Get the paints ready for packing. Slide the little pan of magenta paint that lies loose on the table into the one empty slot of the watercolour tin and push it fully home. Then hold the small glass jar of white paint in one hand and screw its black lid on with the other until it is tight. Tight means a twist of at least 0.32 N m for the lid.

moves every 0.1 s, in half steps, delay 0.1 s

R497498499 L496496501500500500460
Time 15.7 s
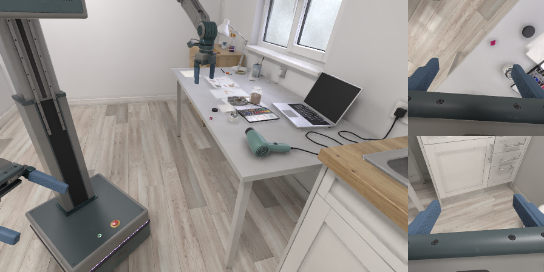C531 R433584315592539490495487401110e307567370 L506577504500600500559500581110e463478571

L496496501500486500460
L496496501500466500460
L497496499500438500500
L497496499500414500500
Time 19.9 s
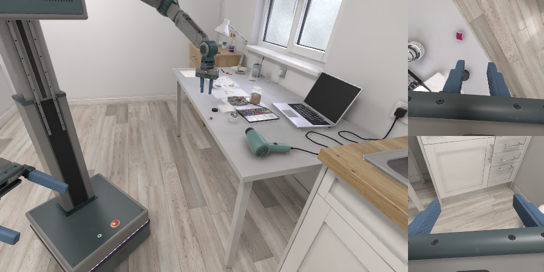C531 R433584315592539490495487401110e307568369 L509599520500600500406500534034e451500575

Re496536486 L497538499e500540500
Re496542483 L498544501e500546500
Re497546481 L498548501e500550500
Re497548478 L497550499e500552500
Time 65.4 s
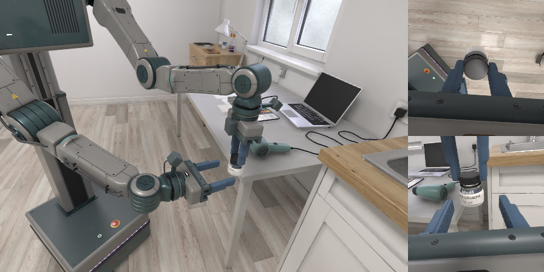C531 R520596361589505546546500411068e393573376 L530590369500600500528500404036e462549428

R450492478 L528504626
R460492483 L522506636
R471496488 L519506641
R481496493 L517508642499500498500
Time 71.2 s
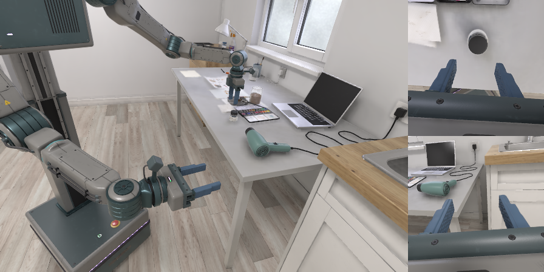C531 R511596357589505546546500411068e385578376 L545604514500600500528500404058e462548551

L489478498
hold
hold
hold
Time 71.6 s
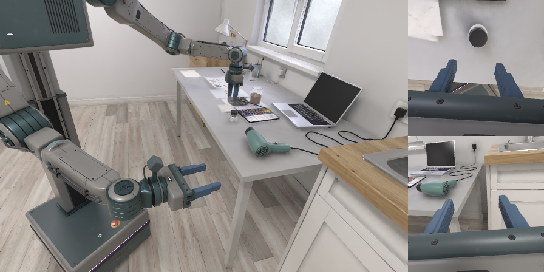C531 R511596357589505546546500411068e385578376 L543601514500600500528500404058e462544554

hold
hold
hold
L500496500
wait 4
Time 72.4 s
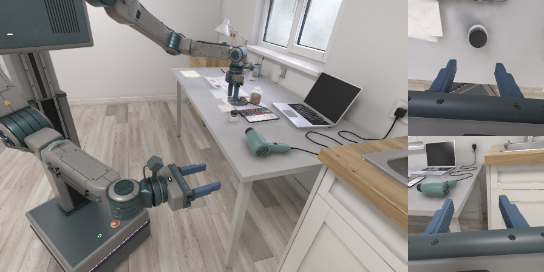C531 R511596357589505546546500411068e385578376 L543601514500600500528500404058e462545554

hold
hold
hold
hold
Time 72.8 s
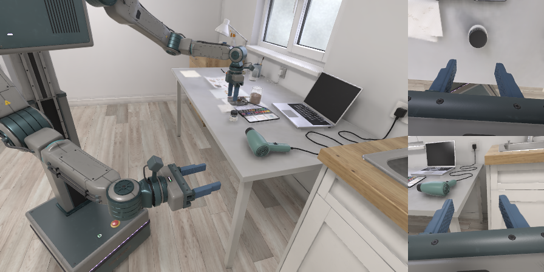C531 R511596357589505546546500411068e385578376 L543601514500600500528500404058e462545554

hold
hold
hold
hold
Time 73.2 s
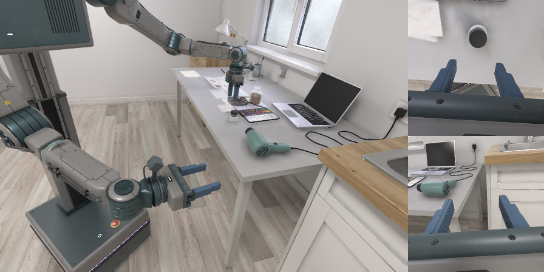C531 R511596357589505546546500411068e385578376 L543601514500600500528500404058e462545554

done
